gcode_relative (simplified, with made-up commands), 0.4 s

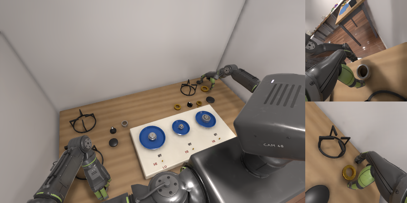R 630 -412 48, 0 0 -100, 97 26 0, 76, tips 15 1 124, 24 92 126, 6 92 126, -10 40 66, -21 39 60. L 219 427 60, -1 0 -100, 97 25 -1, 76, tips 15 -1 125, 23 -92 125, 6 -92 125, -10 -40 66, -22 -39 59. Base. Camera -8 299 799, 61 -27 -74, -37 -93 3

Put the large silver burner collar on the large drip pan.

T2 G91 G1 X1.2 Y0.9 Z-30.8 A0.0 B0.0 C0.0 S69.5
T2 M100 (thumb) -0.1 -4.4 0.1
T2 M100 (index) -0.2 5.5 0.1
T2 M100 (middle) 0.1 5.9 0.1
